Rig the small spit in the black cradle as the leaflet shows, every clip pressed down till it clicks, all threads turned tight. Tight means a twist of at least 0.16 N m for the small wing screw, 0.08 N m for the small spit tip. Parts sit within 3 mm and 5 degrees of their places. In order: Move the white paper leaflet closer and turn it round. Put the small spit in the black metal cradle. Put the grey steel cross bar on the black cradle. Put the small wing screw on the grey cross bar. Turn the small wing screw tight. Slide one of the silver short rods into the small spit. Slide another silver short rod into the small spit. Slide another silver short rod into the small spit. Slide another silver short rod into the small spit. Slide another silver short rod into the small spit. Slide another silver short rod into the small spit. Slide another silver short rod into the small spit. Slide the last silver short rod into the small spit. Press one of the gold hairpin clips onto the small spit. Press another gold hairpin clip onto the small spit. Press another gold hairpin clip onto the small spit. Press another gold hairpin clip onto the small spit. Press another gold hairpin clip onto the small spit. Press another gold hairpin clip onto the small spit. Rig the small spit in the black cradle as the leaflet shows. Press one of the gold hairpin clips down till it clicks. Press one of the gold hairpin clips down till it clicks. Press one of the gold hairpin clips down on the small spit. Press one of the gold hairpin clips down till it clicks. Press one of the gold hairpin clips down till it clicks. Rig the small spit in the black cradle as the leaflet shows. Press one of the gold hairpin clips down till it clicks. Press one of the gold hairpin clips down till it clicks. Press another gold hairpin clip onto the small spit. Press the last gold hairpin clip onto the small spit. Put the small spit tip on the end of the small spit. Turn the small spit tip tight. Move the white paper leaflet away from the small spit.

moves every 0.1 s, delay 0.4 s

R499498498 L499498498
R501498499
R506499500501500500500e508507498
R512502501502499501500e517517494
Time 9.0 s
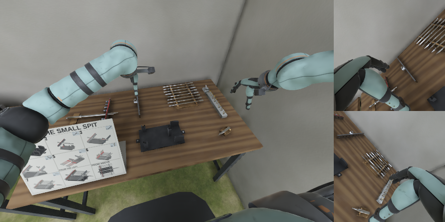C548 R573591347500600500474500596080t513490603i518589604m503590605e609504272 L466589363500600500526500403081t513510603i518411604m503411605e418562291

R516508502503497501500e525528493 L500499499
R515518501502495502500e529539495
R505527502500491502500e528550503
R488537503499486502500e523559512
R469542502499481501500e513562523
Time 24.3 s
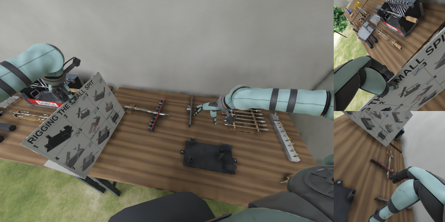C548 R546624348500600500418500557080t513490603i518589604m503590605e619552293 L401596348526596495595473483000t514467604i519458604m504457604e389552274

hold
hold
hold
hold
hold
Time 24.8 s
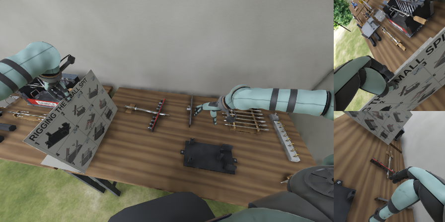C548 R546624348500600500418500557080t513490603i518589604m503590605e619552292 L395597351526596497596474490000t514467604i519458604m504457604e392552276

L501497499
hold
hold
L500498498
Lt502476489i497516492m500507497
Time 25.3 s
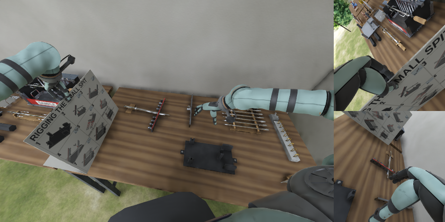C548 R546624348500600500418500557080t513490603i518589604m503590605e619552293 L395597351526596497596474490000t514467604i519458604m504457604e392552276

hold
L500500498
L500503498t503476488i498515492m501508496
L501508498501499500500
L501512498
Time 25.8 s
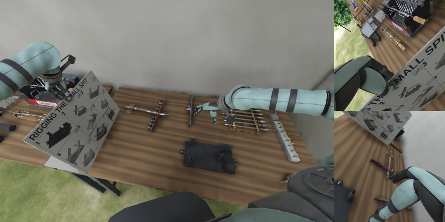C548 R546624348500600500418500557080t513490603i518589604m503590605e619552293 L396597351526596497596474490000t513467604i518458605m503457604e392552276

L500515498500499500500
L498515498
L495513499
L492511499
L489507499
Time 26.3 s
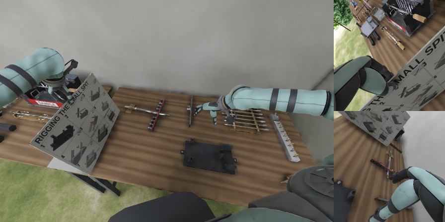C548 R546624348500600500418500557080t513490603i518589604m503590605e619552293 L396602351526597497596474491000t513467604i518458605m504457605e392554276

L486505500
L484506500
L485507500
L485508500
L486508500
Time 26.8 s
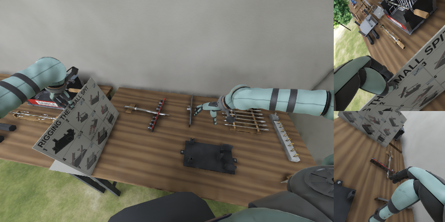C548 R546624348500600500418500557080t513490603i518589604m503590605e619552293 L392609352526597497596474492000t513467604i518458605m504457605e392558276

L487508500
L488508499
L490507499
L492505500
L495503500
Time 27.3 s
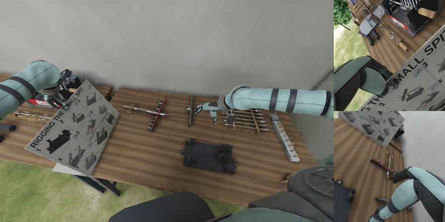C548 R546624348500600500418500557080t513490603i518589604m503590605e619553293 L383613353526596497596474491000t513467604i518457605m504457605e393560276

L497502499t502483492i499512494m500507496
Lt501494498i499504498m500502499
L499501499500499500500t500501500i499499500m500499500
Li498498500m500498500
Lt500501500i500498500m500498500
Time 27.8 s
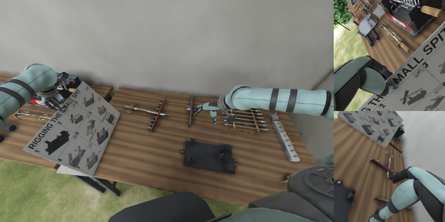C548 R546624348500600500418500557080t513490603i518589604m503590605e619552293 L378616353526596497596474491000t513467604i518457605m504457605e394561277

Lt500501500i500497500m500497500
Lt500505500i499493500m500493500
Lt500512500i499487500m500488500
Lt500517499i499486500m500486500
Lt500512500
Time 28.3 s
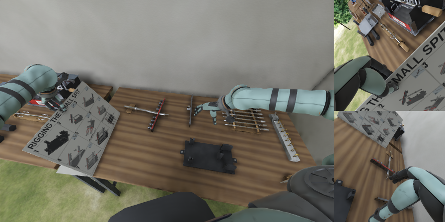C548 R546624348500600499418500557080t513490603i518589604m503590605e618553293 L378617353526596498596474492002t513470604i519455605m503455605e394562277

Lt500504500i500494500
hold
L500498498
L499495498
L498491498
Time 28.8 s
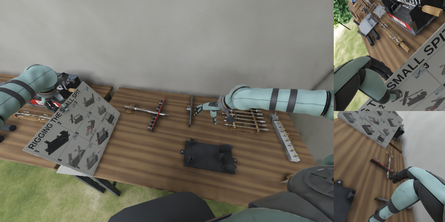C548 R546624348500600500418500557080t513490603i518589604m503590605e619552293 L378617353526596498596474492033t513485604i517440605m503440605e394562277

L497485499
L496481499
L496483499
L498489499
L499494498
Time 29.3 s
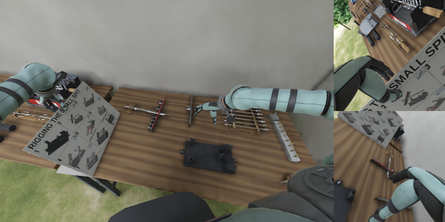C548 R546624348500600500418500557080t513490603i518589604m503590605e619552293 L377614353526596498596474492032t513484604i518438605m503439605e394561277

hold
hold
hold
R497494501501497500500t500505501i500495501m500494500 L505497500500503501500
R494489505502493500500t500511501i500489501m500489500 L511494502500506502500
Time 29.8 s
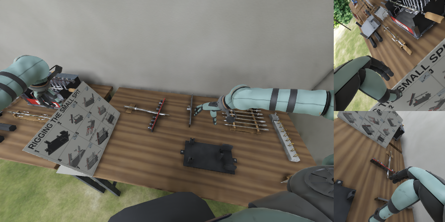C548 R546624348500600500418500557080t513490603i518589604m503590605e619552293 L376608353526596498596474492032t513484604i518438605m503439605e393558277

R489482511503486500500i500488501m500488500 L520491505500511503500
R484474516505480500500t500512500i500488500m500488500 L530488509501517504500
R480467520506475500500t500512500i500489500m500488500 L538485512501521506500
R477463522507472499500t500512500i500489500m500488500 L544483513500524507500
R476460523507471500500t500513500i500489500m500488500 L546483513500526507500
R476461523507471500500t500512500i500490500m500489500 L545482512500526506500
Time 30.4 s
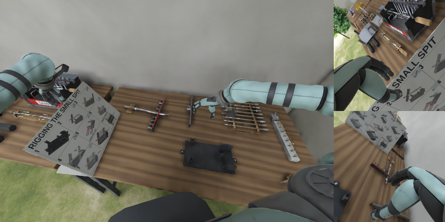C548 R542618352500600503410498544066t513500605i518578606m503579605e617552295 L382606355522597494595478479032t513483604i518438605m503439605e393557277

R476461523508470500500t500508499i500495499m500497499 L546482512500525506500
R477462522507471500500t500499500i500498500m500498500 L546482513501525506500
R479465519506474499500t500502500i500498500m500498500 L545483512501525507500
R482470517506478499500t501510498i500492498m500495499 L545483512500525507500
R488479512505485499500t500501500i500498500m500498500 L545483512500525506500
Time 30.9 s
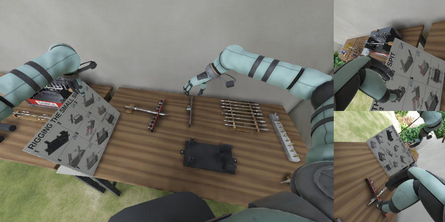C548 R529598365495599515401496490031t513517605i518561606m503561605e605554308 L406597363504599488577489437032t513483604i518438605m503439605e398555281

R493487506503491500500t500506499i500495499m500498499 L545482511501525506500
R497493501t499497501i500503501m500501501 L546482511501526507500
R500496499501499499500 L546482511501526507500
Rt500497501 L546482511501525507500
L544483511500525506500
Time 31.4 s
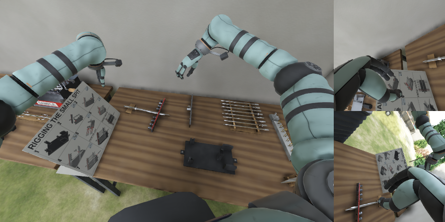C548 R520583375488597521413500450022t513523604i518556605m504558605e585551320 L432588371486599491539497408032t513483604i518438605m503439605e409552287

L539485510500523506500
R499499498 L532487508501519505500
L521490505501513503500
L512494502501508502500
L505496499
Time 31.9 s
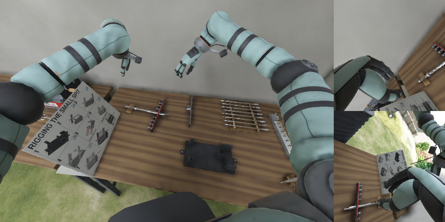C548 R520581376488597521414500448026t513520605i518558605m503559605e582550321 L456579379471596502491500400032t513483604i518438605m503439605e424548293

hold
hold
hold
hold
hold
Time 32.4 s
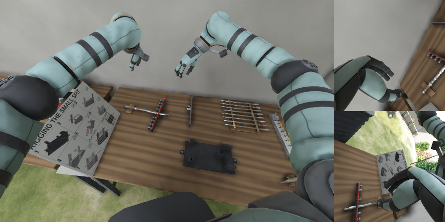C548 R519582376488597521414500449026t513520605i518558605m503559605e582550321 L465576382467594509474500403032t513483604i518438605m503439605e433545295

hold
L498499497
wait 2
L499498498
hold
R499500498 L499499498
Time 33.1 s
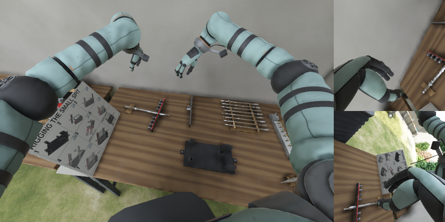C548 R520582376488597521414500449026t513520605i518558605m503559605e582550321 L465576382467594509474500403032t513483604i518438605m503439605e432545294

R499503498e497507501 L499503498e501504501
R499507498e497514502 L499508498e501511501
R499512499e497520503 L499512498e501519502
R499515499e498523503 L499515499e501523503
R499519499e499527503 L499519499e500527504
R499521499e499529503 L499522498e499529504
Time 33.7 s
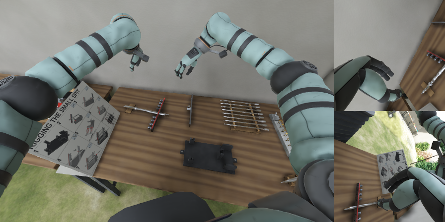C548 R520582376488597521414500449026t513520605i518558605m503559605e582550321 L465577382467594509474500403032t513483604i518438605m503439605e432545294

R499524498e499529503 L499524498e499530504
R500520498500500500500e499525503 L499520498500500500500e499526504
R500518498e499523504 L499518498e499523504
R499518498e499523504 L499518498e499523504
R499517499e499522504 L499517498e499523504
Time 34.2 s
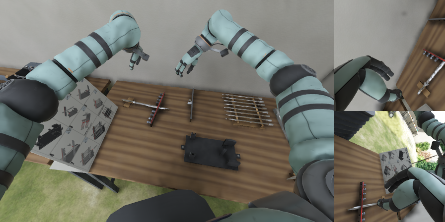C550 R520583373488597521414500449026t513520605i518558605m503559605e583552319 L466577379467594509474500403032t513483604i518438605m503439605e432547293

R499516499e499521504 L499516498e499522505
R499516498499500500500e500521504 L499516498499500499500e498522505
R499518498e500523505 L499519498e498524505
R499518499e501523505 L500519499e498525506
R500519499e501524505 L499519499e498526506
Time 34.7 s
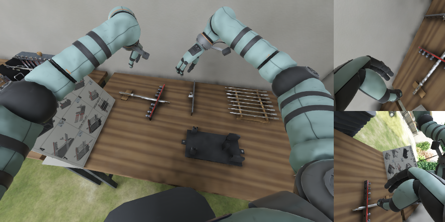C551 R521583369488597521414500449026t513520605i518558605m503559605e586555317 L467577375467594508474500403032t513483604i518438605m503439605e431550291

R499518498e501524505 L499518498e497526506
R499518499e501524505 L499519498e497525506
R499518499e501523505 L499518498e497525506
R499518498e501523505 L499517498e498525507
R499518498e501523505 L500518498e498525507
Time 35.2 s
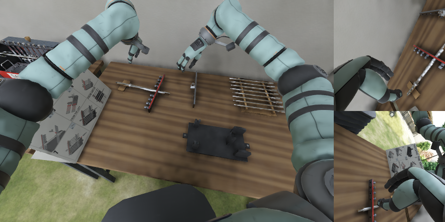C554 R523581364488597520414500449026t513520605i518558605m503559605e589554313 L468576370468594508474499403032t513483604i518438605m503439605e430551289

R500518499e502523505 L500518498e498525507
R500517499e501523506 L499518499e497525507
R499517498e501523506 L499518499e497525508
R499519498e502524506 L499518498e497527508
R500520498e502525506 L499518498e497528508
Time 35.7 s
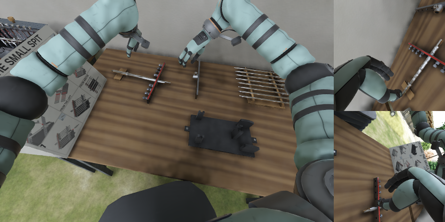C556 R525579358488597520414500449026t513520605i518558605m503559605e593554309 L470574364468594508474499404032t513483604i518438605m503439605e429552286

R500518499e502524506 L499518498e497527509
R499517499e502524507 L500518498e497527509
R499518498e502525507 L500518498e497528509
R499516498e502524507 L499516498e497526510
R500512498e502522507 L499512497e498524510
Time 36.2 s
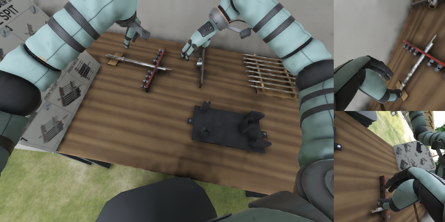C560 R527576350488597520414500449026t513520605i518558605m503559605e597552303 L473570357468594508473499404032t513483604i518438605m503439605e429552283

R500508498501500500500e501518506 L499507497501500501500e499519509
R500503497e500510504 L500502497e499510505
R499498497 L500499497
L500498497
hold
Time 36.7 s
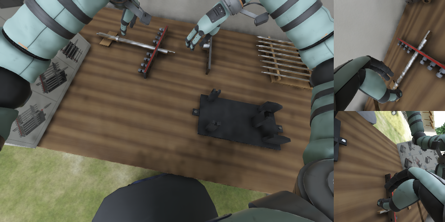C564 R530569341488597521413500450026t513520605i518558605m503559605e602548297 L475563348468594508473499404032t513483604i518438605m503439605e429550280

hold
hold
R497503502501496501500 L498503503
R493505506501492502500 L497507507
R488509513502485502500 L496514515
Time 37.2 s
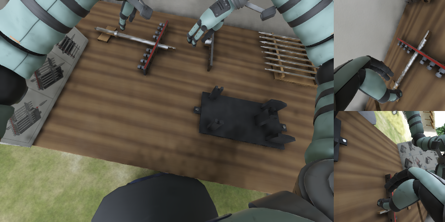C564 R530567340488597522413500450026t513520605i518558605m503559605e603548297 L476561346467594509473500404032t513483604i518438605m503439605e429550281

R483514519503478503500 L494520524
R478518524504472505500 L492525531
R475520527505469506500 L492528534
R476519525505471505500 L492527531
R480515521505475504500 L493522526
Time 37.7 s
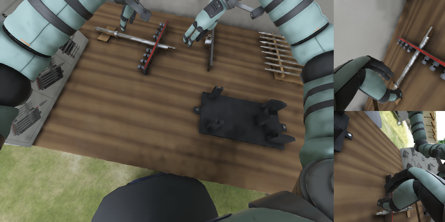C565 R526570345481596521424499435026t513520605i518558605m503559605e598550300 L475566352467594509473499404032t513483604i518438605m503439605e430551281

R486509514504482503500 L495514518502500499500
R492505507503489501500 L497508509
R496502502502495500500 L499503503501500500500
hold
hold
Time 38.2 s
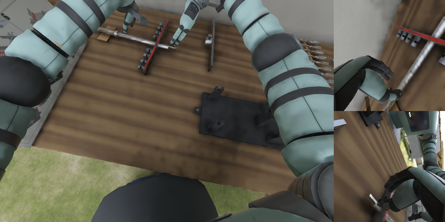C565 R514580358462592512467498406026t513520605i518558605m503559605e569551310 L471580369467594508473499404032t513483604i518438605m503439605e439551281

hold
hold
hold
R501498496
R501499495
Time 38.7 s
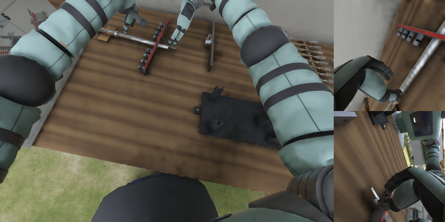C565 R513581360461591511474500404026t513520605i518558605m503559605e559548311 L471582371467594509473500404032t513483604i518438605m503439605e441551282

hold
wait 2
R499501497 L499501497
R499504497 L499505497
R500509496500501500500 L499509497
R500512496 L499513497
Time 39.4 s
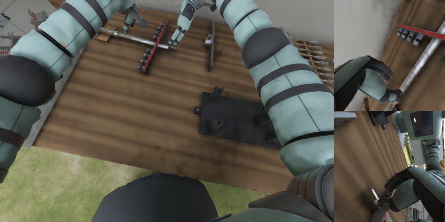C565 R513582359461591511473500404026t513520605i518558605m503559605e561549311 L471582371467594509473500404032t513483604i518438605m503439605e441551282

R500513497 L499514497
R500513498 L499513498
R500509498 L499510498
R499505497 L500505497
L500501497
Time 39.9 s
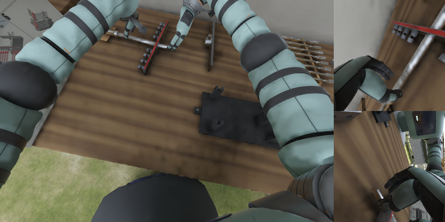C565 R513587359461591511473500404026t513520605i518558605m503559605e562551311 L471587371467594509473500404032t513483604i518438605m503439605e440554281

R500499497
hold
Rt500504500i500497500m500497500 Lt500498500i500501500m500502500
Rt500506500i500495500m500494500 Lt500495500i500503500m500504500
Rt500506500 Lm500504500
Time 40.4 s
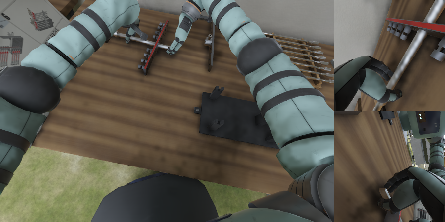C565 R513591359461591511473500404026t513520605i518558605m503559605e561554310 L471591371467594509473500404032t513483604i518438605m503439605e440556281

Rt500506500i500495500m500494500 Li500504500m500504500
Rt500505500i500495500m500494500 Lt500497500m500504500
Rt500505500i500495500m500494500 Lt500497500i500503500m500504500
Rt500505500i500495500m500494500 Li500503500m500504500
Rt500506500i500495500m500494500 Lt500497500i500503500m500504500
Rt500500499i500495500m500494500 Lt500497500i500503500m500505500
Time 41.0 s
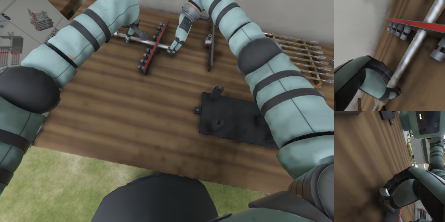C565 R513591359461591511473500404013t513527605i518553605m504552606e561554310 L471591371467594509473500404024t513479604i518442605m503443605e440556281

Rt500500499i500494500m500499499 Lt500497500i500503500m500499500
Rt501511497i500495498m500495497 Lt500497501i500503501m500499500
Rt503525490i499488494m500491495 Lt500497500i500503500
Rt505536481i498480488m501487492 Lt500496500i500499500
Rt505538478i498479487m501485491 Lt500498500i500501500m500501500
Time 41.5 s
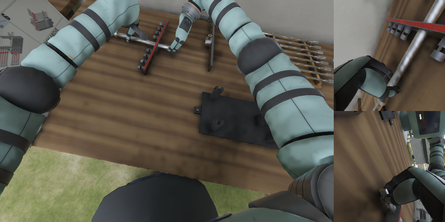C565 R513591359461591511473500404004t513530605i518546606m503546607e561554310 L471591371467594509473500404015t513475604i518446605m503447606e440556281

Lt501486495i500510497m500505498
Rt505533481i498480489m500487493 Lt503473488i499519493m500510496
Rt503526487i499484492m499490495 Lt504465480i499524488m501513494
hold
Rt504528486i499483491m501489494
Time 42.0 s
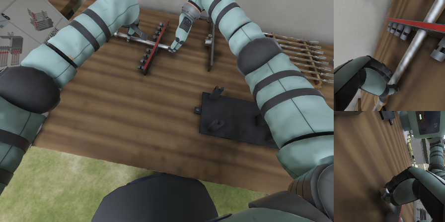C565 R513591359461591511473500404000t513533605i518545605m505545605e561554310 L471591371467594509473500404013t513473605i518447606m503446606e440556281

Rt504527487i500484492 Lt504470483i500520490m500511495
Rt505528486i500483491 Lt503476489i500516494m500509497
Rt506533482i499480489m502487493 Lt503473487i500518492m500510496
R500495497t507536478i498478487 L500494497t504470484i500520490m500511495
R500493497 L500492497t503471485i499520491m500511495
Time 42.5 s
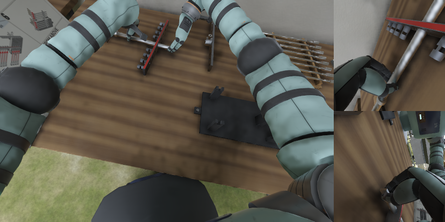C565 R513591359461591511473500404000t512533605i516545605m502546606e561554310 L471592371467594509473500404008t513470604i517450605m504448605e440557280

R500488496t505533481i498480489 L500487497t502476489i498516493m500509496
R500484495t503527487i498484492m496490494 L500483497i498515494m500508497
R499480494500501500500 L499480496500501500500t502473486i498517492m500510496
R497477491500503500500t504530484i498482491m497488494 L498476495500503500500t503469484i499520491
R494477487501505500500t505533481i498480489 L497475495500506500500t504467481i498522489m500512494
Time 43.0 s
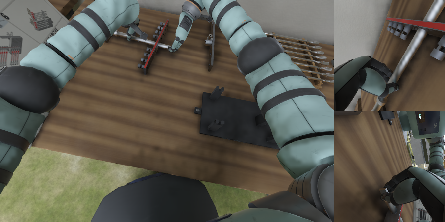C565 R513590358461591511473500404000t513533605i518545605m508545606e561554310 L471591370467594509473500404008t514470604i519451605m504448605e440556280

R492480483500508500500t506536478i498478487m502488493 L497478493500508500500
R489483477500511500500t508537478i498479488m504489494 L496481492500510500500
R486484474500513501500 L495483491500513500500t505468482
R484484472500514501500m501488494 L494484490500514500500
R483485472500515500500 L494484490500514500500e485497497
